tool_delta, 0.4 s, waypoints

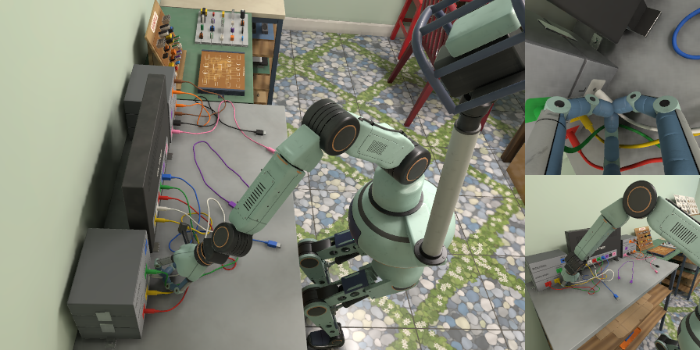R -158 1099 644, -68 73 1, 73 68 2, 1, tips 0 -7 130, 9 3 133, -9 4 133. Base. Camera 1123, 7 73 68, 100 -9 0

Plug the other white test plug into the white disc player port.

R499493502505500500499t500503498i488495492m512495491 B500500500
